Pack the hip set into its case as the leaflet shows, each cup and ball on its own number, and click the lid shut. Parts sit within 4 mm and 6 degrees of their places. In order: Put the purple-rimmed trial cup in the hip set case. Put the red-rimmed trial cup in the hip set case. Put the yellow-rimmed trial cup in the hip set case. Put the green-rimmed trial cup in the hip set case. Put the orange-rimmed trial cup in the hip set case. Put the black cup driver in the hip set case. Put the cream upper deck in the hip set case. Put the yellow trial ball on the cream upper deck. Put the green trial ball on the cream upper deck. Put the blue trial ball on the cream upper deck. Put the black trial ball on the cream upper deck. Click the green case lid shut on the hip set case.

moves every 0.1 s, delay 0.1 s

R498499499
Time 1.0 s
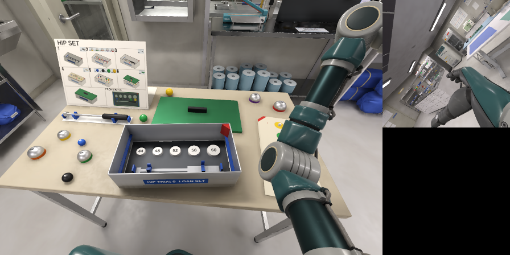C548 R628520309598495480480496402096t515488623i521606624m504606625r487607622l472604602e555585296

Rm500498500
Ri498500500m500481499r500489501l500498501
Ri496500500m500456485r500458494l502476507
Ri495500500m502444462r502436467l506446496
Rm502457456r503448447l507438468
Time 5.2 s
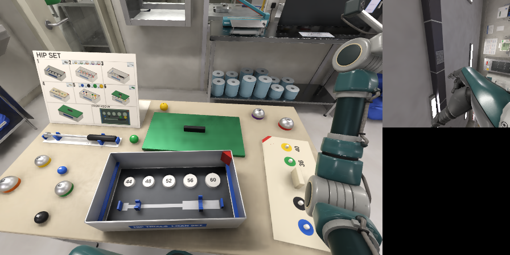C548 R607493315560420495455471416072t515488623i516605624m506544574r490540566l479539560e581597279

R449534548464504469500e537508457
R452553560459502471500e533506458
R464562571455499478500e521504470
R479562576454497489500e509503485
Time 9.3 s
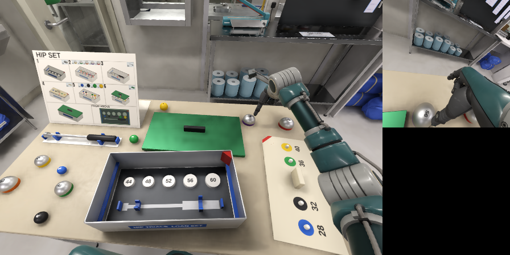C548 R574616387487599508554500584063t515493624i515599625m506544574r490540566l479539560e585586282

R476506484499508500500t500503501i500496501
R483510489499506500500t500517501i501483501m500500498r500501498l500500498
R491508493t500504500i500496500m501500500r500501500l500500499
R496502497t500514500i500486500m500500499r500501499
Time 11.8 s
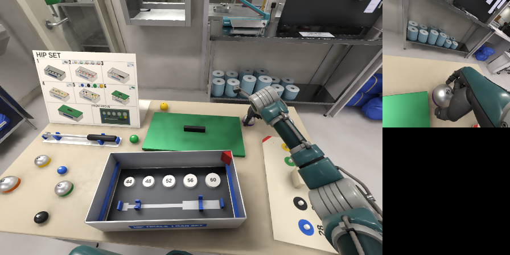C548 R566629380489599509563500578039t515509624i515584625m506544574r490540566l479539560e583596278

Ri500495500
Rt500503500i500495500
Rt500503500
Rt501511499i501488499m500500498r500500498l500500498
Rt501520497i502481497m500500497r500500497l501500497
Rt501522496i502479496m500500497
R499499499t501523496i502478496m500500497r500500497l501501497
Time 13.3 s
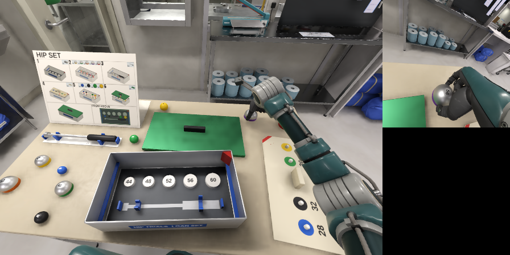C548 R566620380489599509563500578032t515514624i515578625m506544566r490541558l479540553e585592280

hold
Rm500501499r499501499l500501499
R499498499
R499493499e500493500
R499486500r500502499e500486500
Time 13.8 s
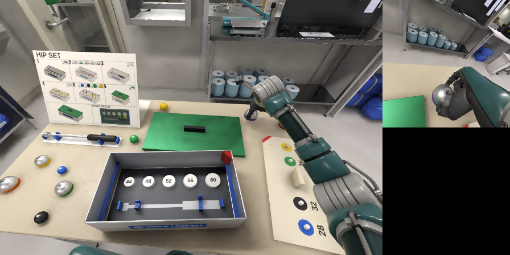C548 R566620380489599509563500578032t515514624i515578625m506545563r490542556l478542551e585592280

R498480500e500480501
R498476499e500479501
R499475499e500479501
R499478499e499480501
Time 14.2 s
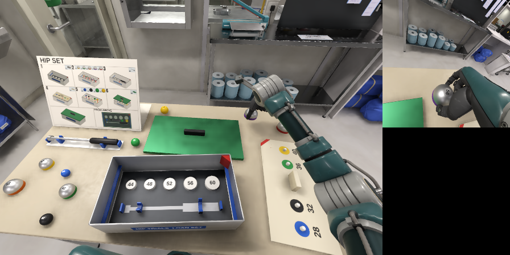C548 R565619380489599509563500578032t515514624i515578625m506545563r490543556l478542551e585591280

R499479499e499480500
R499479500e499479500
R499478500e499479501
R498479499e499480500
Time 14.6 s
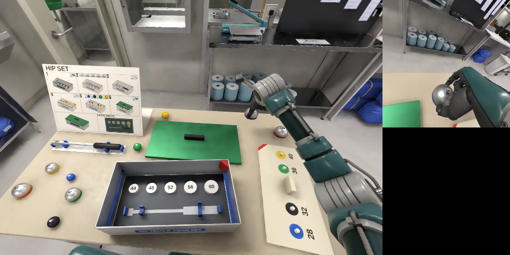C548 R566618380489599509563500578032t515514624i515578625m506545563r490543556l478542551e585591280

R498478499e500479500
R499479499e500479500
R499479499e500479500
R499479499e499479500
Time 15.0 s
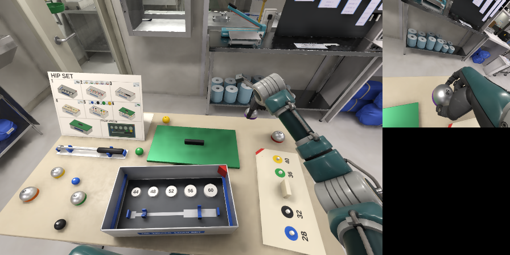C548 R566618380489599509563500578032t515514624i515578625m506545563r490543556l478542551e585591280

R499478500e499478500
R498478500e499478501
R498479499e500479501
R499482499e499482500
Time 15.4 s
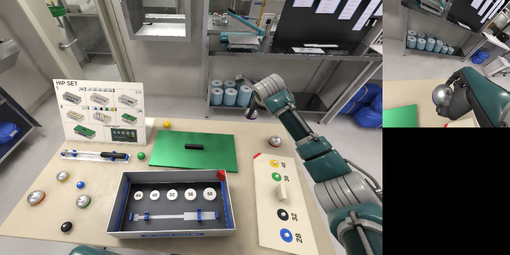C548 R566619380489599509563500578032t515514624i515578625m506545563r490543556l478542551e585591280

R499488499e499486499
Re499493499
hold
hold
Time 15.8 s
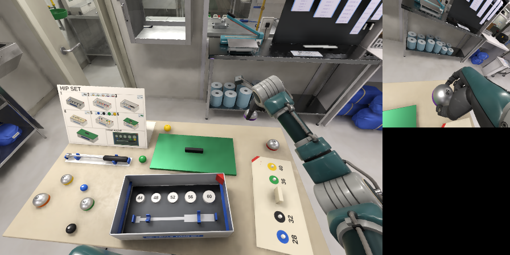C548 R565620380489599509563500578032t515514624i515578625m506545563r490543556l478542551e585592280

hold
hold
R490499490501499500500
R481499479501497500500
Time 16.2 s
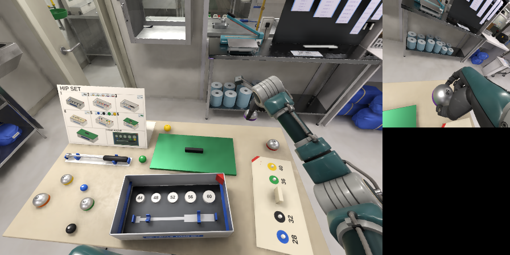C548 R565620380489599509563500578032t515514624i515578625m506545563r490543556l478542551e585592279

R472500470500492500500
R467500466500488500500
R464502462499484500500
R462502460499482500500e512509482
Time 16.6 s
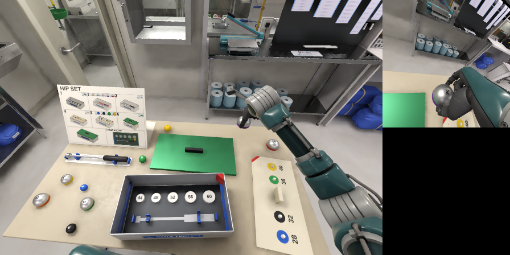C548 R553621367488599509552499585032t515514624i515578625m506545563r490543556l478542551e588597274

R462503459500481500500e511507482
R462503459500481500500e509508483
R461504459499481501500e506509485
R461505460499481501500e504508487
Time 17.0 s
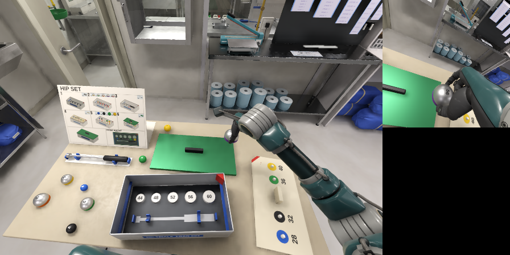C548 R538622350486599505527499596032t515514624i515578625m506545563r490543556l478542551e592601266

R462506460500481500500e503508488
R462507460500481500500e502508490
R462508460499481500500e500508491
R462509460499481500500e498508492
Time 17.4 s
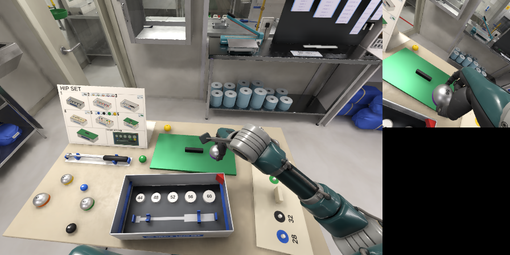C548 R522625333485599501499499600032t515514624i515578625m506545563r490543556l478542551e593605261

R462511461500481501500e497509492
R463514461500482501500e496511492
R466519464500485500500e494512492
R470524468499488500500
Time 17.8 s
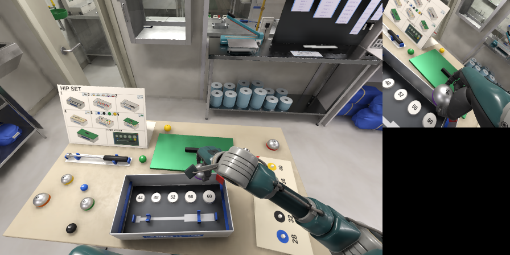C548 R507631316485599497473499596032t515514624i515578625m506545563r490543556l478542551e592609258

R479530478499492500500
R488533488500496500500
R496531496
R499525499
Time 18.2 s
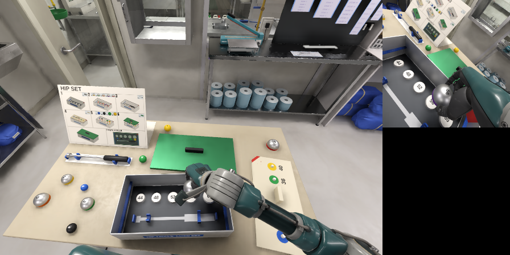C548 R500644308486599495463500593032t515514624i515578625m506545563r490543556l478542551e589615253

R499514499
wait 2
R499499500
hold
R498501502
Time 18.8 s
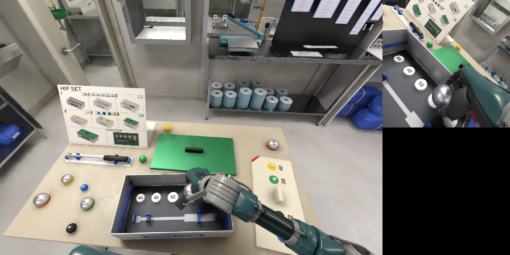C548 R500649308486599495463500593032t515514624i515578625m506545563r490543556l478542551e589617250

R497505503501500499500
R497513502
R498521500
R499524499
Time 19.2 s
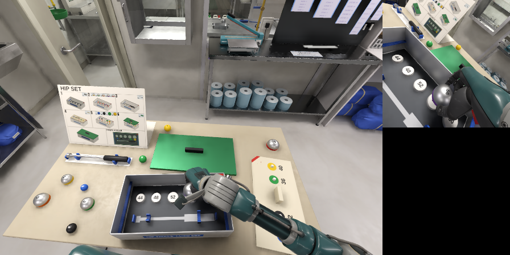C548 R499652309486599496463499593032t515514624i515578625m506545563r490543556l478542551e588618250

R499524499
R499521499501500500500
R499517500e500502496
R499512500
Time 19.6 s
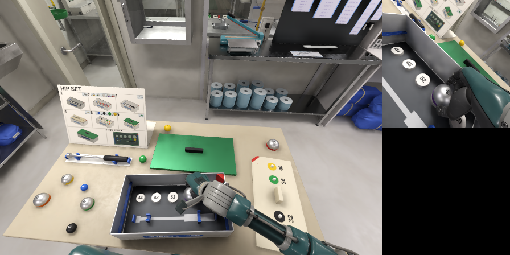C548 R499662309486599496463499593032t515514624i515578625m506545563r490543556l478542551e586620246

R499509499
R499507499
R499505499
R499504500
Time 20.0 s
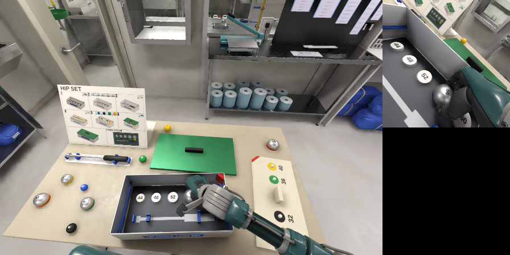C548 R499666309486599496463499593032t515514624i515578625m506545563r490543556l478542551e586621245

R499503500
hold
R499501500
hold
hold
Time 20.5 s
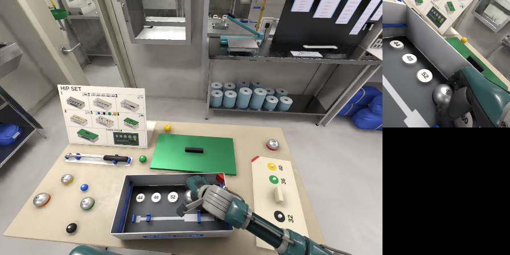C548 R500667310486599496463499593032t515514624i515578625m506545563r490543556l478542551e586621245

R499500500
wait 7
Rt501516498i502484498
Rt500505500i500495500
Rt500499500i500501500
Rt500499500i500501500
Rt500498500i500502500
R499500499t500498500i500502500
Rt500496500i500505500m500499502r500499502l500499501
Rt500497500m500499506r500498504l500498504
Rt500499500m500498507r500496505l501497504
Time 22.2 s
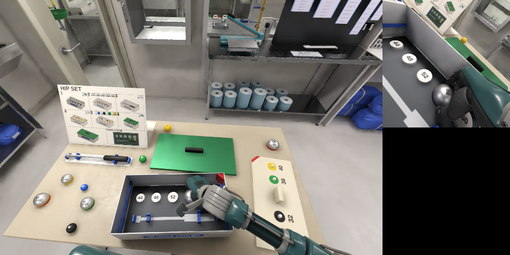C548 R500667309486599496463499593038t515510624i515582626m506545563r490543556l478542551e586621245

Rm500499507r500498506l501499505
R499497499m500500505r500500504
R499486499m500501504r500500504l500500503
R499474500l501499502
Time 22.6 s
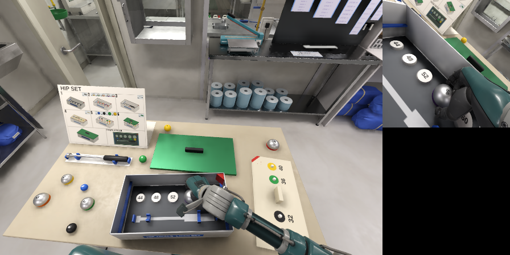C548 R500667309486599496463499593040t515509624i515585626m506543572r490540563l479539556e586621245

R498461500r500500502l500500502
R500454500r500500502
R506451504500502500500r500500501l500500501
R515455509499505500500e512482515
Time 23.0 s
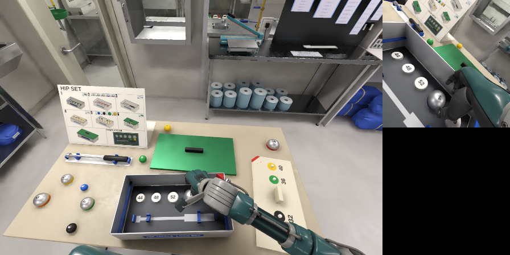C548 R500652310486599497463498593040t515509624i515585626m506544574r490540565l478539559e588618249

R527465516499510501500e516481508
R537476522499514502500
R540485523499517503500
R538490523499519503500
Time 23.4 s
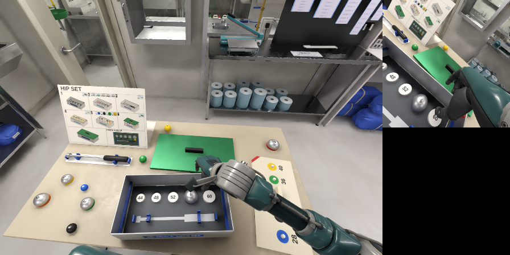C548 R511637316484599497476499597040t515509624i515585626m506544574r490540566l479539559e593611252

R537493522499519503500
R537495522500519503500
R538497522500519503500
R537497522501519503500
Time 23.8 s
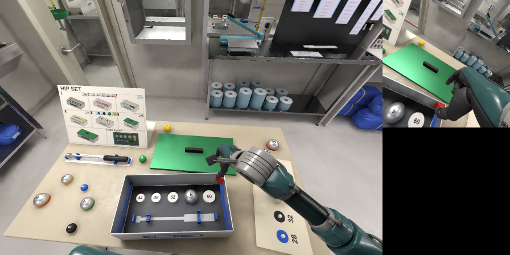C548 R527634326479598501504499600040t515509624i515585626m506544574r490540566l479539559e598609248

R537498522501518503500
R538500522501518503500e506496497
R538501522501519502500e504496499
R537501522501519502500
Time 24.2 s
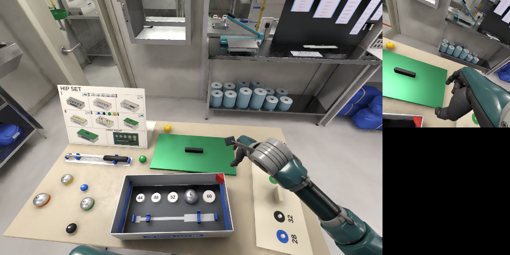C548 R543633336475596508530500595040t515509624i515585626m506544574r490540566l479539559e600608246

R536502522502519503500
R536503522502519502500
R537504521502519502500
R536505521502519502500
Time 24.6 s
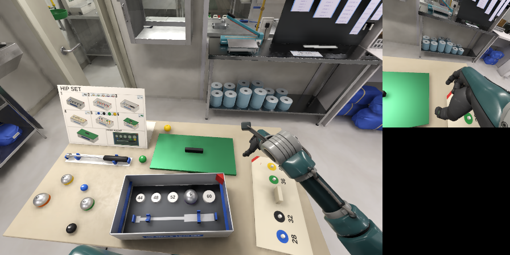C548 R559634346475595517556500583040t515509624i515585626m506544574r490540566l479539559e599608247

R536507521502519502500
R536507522503519502500e495500510
R536508521503518502500
R536509521503518501500
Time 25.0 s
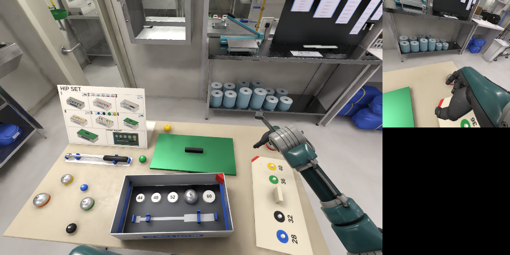C548 R575637356477594527576500565040t515509624i515585626m506544574r490540566l479539559e597609250

R534512521503519501500
R533515520503519501500
R533518520503518501500
R533521519503517500500
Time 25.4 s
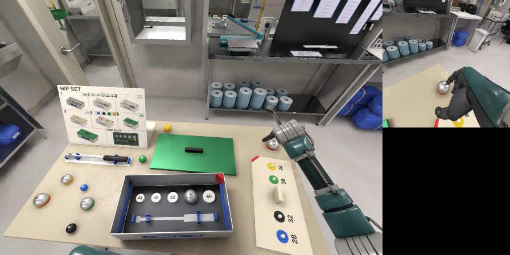C548 R591642365483592536591501542040t515509624i515585626m506544574r490540566l479539559e593609255

R527524516502513500500
R520526512502509500500
R513524508502506499500e491499511
R506521504501503499500
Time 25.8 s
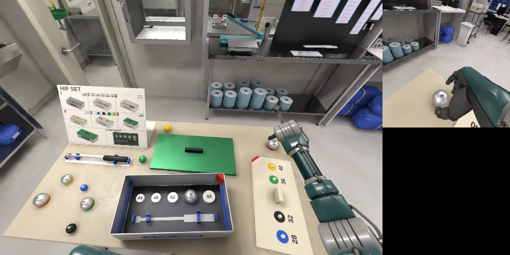C548 R604652373489590541597501523040t515509624i515585626m506544574r490540566l479539559e587610262

R501511501
hold
R499499499
hold
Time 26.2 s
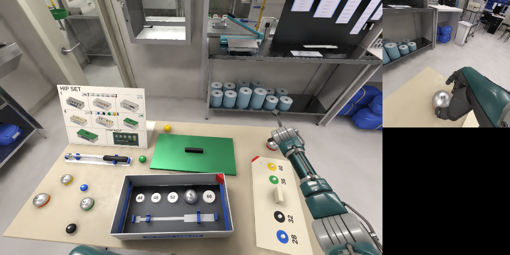C548 R606658374491590542598500521040t515509624i515585626m506544574r490540566l479539559e585610264

R499501499t500496500i500504500
R499508500500501500500t500494500i500506500
R499515500
R499518499t500497500
R499517499
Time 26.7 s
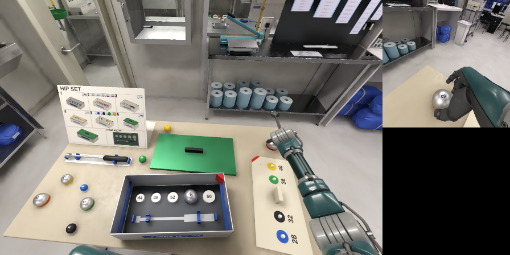C548 R606661374491590542598500520048t515504624i515590626m506544574r490540566l479539559e584610265

R499516499
R499513499
R499507499
hold
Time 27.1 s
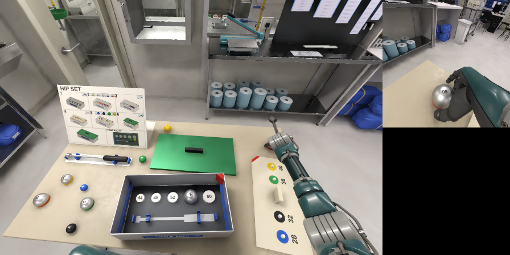C548 R606668374491590542598500520049t515503624i515590626m506544574r490540566l479539559e581612265

hold
Ri500501500
Rt500505500i500496500
Ri500496500
Rt500505500
Rt500504500i500496500
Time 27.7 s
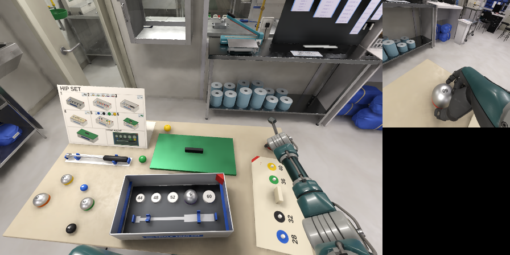C548 R606669374491590542598500520043t515507624i515587626m506544574r490540566l479539559e581612265

Rt500504500
Rt500504500i500496500
Rt500499500i500496500
Ri500496500
Rt500501500i500499500
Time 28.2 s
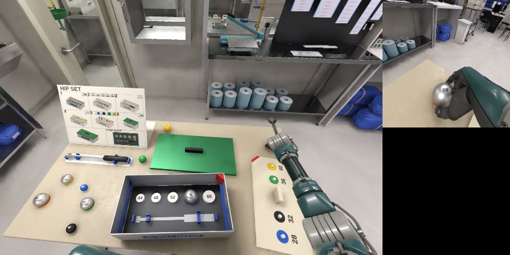C548 R606669374491590542598500520038t515510624i515583626m506544574r490540566l479539559e581612265

Rt500510499i501492499m500500499r500500499l500500499
Rt501519498i502484498m500500497r500500497l501500497
Rt501523497i502479497
Rm500500497r500500497l501501497
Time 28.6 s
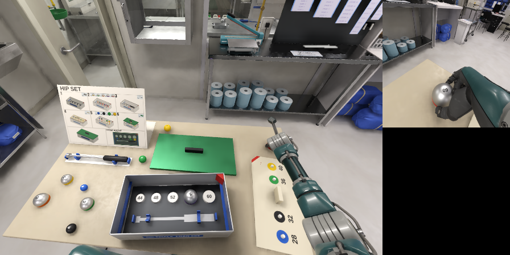C548 R606669374491590542598500520036t515511624i515581625m506544573r490540565l479539558e581612265

R499497500t502523497i502477496m500500497r500500497l501501497
R499489499m500500497
R499479499501501500500m500500497r500500497l500500498
R500467496500504500500m500500497r500500497l500500498
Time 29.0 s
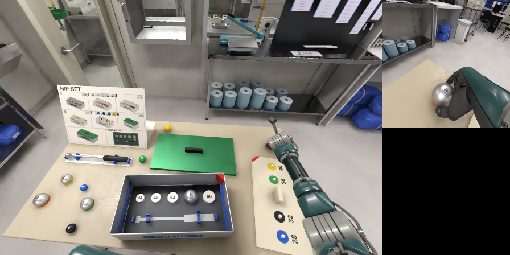C548 R606668374491590542598500520035t515512624i515580625m506544569r490540561l479540555e582612265

R502458491500507500500e513493496
R505453485500508500500m500500497r500501498l500501498e517492492
R509455477500508500500e518494488
R512462472500508500500e517496484
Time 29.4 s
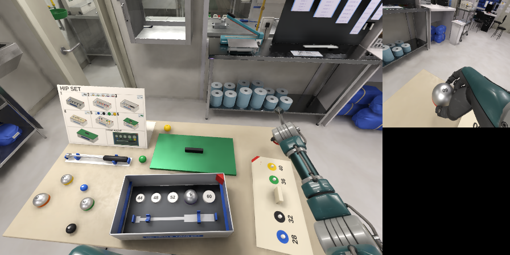C548 R607652370495590543599500512035t515512624i516580625m506544566r490540558l479540552e587610262

R512472471500508500500m500501498r499501499l500501499e516498483
R511481473500506500500
R509488476499503500500
R507493484499502500500r500501499
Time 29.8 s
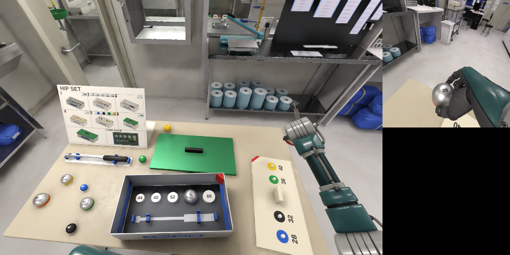C548 R613639359499590544600500501036t515512624i516580625m506545563r490541557l478541551e594609255

R503497492
R499499498
hold
hold
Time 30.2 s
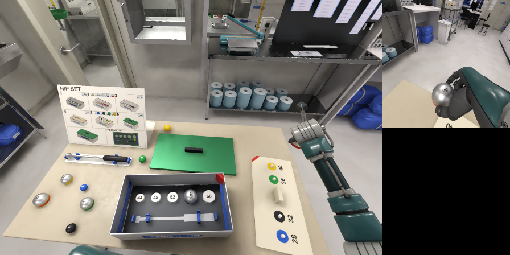C548 R615638355500590543600500499036t515512624i516580625m506545563r490542556l478541551e596609252

B499502500
B496508500
B492517500
B487526500
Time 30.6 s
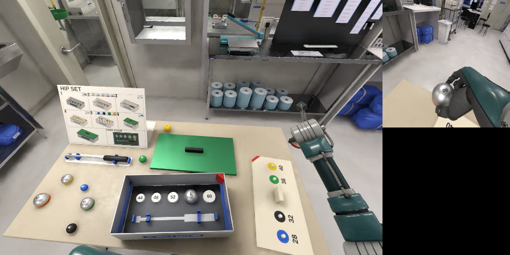C548 R614638355500590543600501499036t515512624i516580625m506545563r490542556l478541551e595609252

B483533500
B480540500
B477546500
B474552500
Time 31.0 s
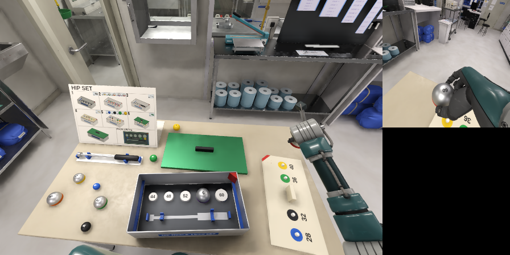C548 R614637355500590543600500499036t515512624i516580625m506545563r490542556l478541551e595609252

B472556500
B471560500
B470562500
B469564500
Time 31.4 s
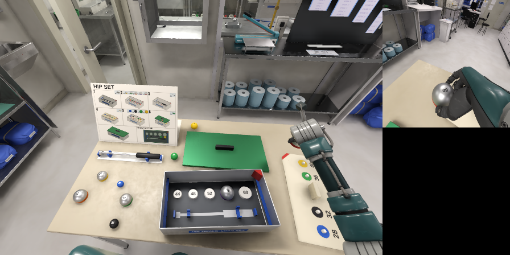C548 R614637355500590543600500499036t515512624i516580625m506545563r490542556l478541551e595609252

Rt503523496i501478496r500501499 B468564501
B469563501
B470560500
B472557500
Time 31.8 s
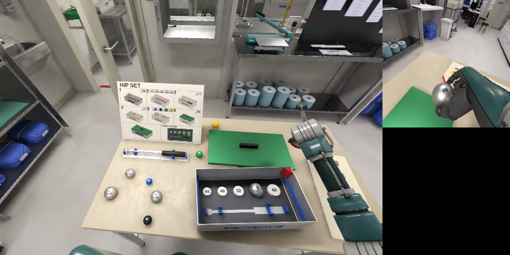C548 R615637355500590543600500499036t516512624i514580625m506545563r490543556l478541551e596609252

B473553500
B476548500
B479542500
B483536500
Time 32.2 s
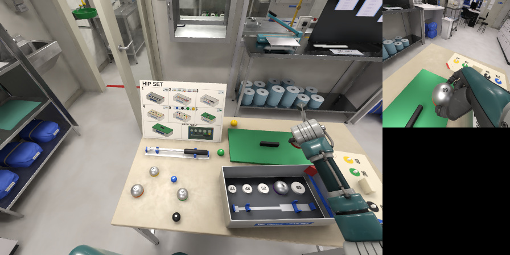C548 R615638355500590543600500499036t517512624i514580625m506545563r490543556l478541551e596609252

B486528500
Rt500523496i503478496 B490520500
B494512500
hold
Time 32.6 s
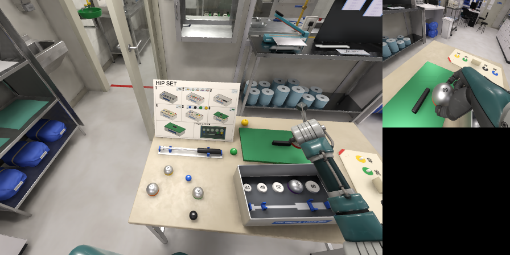C548 R616638355500590543600500499036t517512624i514580625m506545563r490543556l478541551e597609252

hold
hold
hold
hold
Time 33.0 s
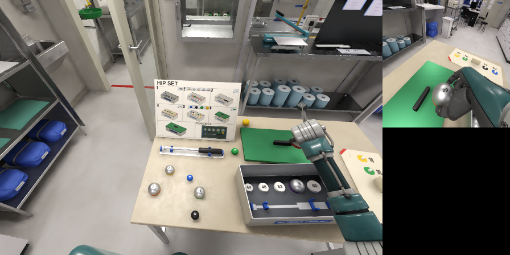C548 R615638355500590543600501499035t515512624i514580625m506545563r490543556l478541551e595609252

hold
hold
hold
R503498489500504500500
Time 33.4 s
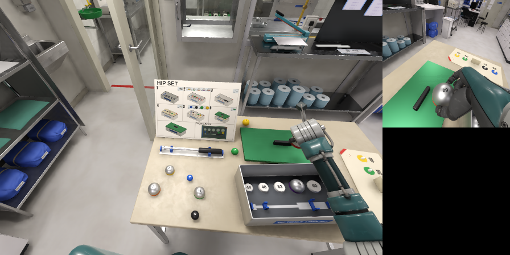C548 R615638355500590543600500499035t515512624i514580625m506545563r490543556l478541551e596609252

R508497478500508500500
R511497471500512500500
R511498469500516500500
R511498469500518499500
